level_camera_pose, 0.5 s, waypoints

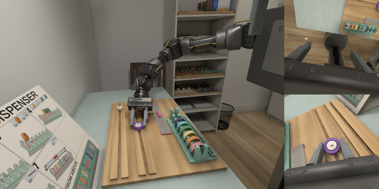R -30 351 550, -11 57 -81, -99 0 13, 44. L 226 -2 262, 0 100 0, -6 0 100, 110. Camera 389, -1 37 93, 100 4 0
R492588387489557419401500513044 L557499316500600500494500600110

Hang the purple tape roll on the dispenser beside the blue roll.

R493584387489558419401503516030 L556499315500600500494500600110
